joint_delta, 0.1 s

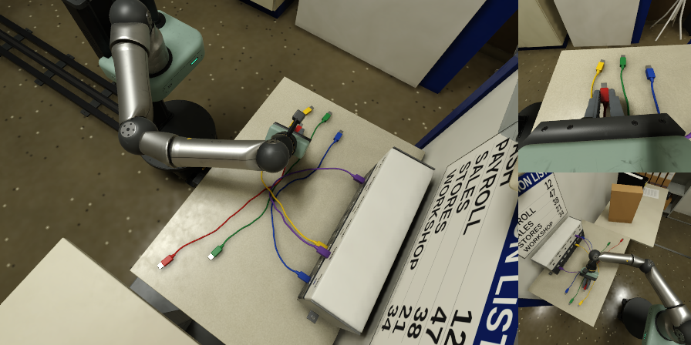R joints 52 98 104 79 127 -82 -67, 625 16 826, -6 78 -62, 100 7 0, 15. Torso joints 383. Base. Camera 758 -433 1569, -19 34 -92, 83 55 3

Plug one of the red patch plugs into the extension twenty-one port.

R526482504533492561573485 B500500500
